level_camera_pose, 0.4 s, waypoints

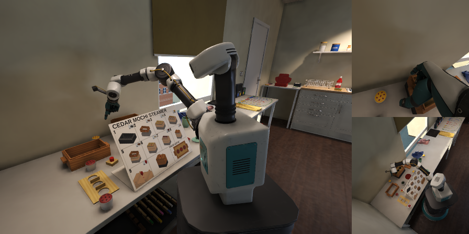R -438 343 975, -33 94 -5, -15 0 99, 53, tips 15 0 125, 15 93 126, 6 43 74, -10 40 66, -21 39 59. Base. Camera 1399, 0 34 94, 100 -1 0
R390586494467594495485500599053t500500500i500500500m500500500r500500500l500500500 B500500500

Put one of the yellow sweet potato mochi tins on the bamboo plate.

R372610482472594479440501580053
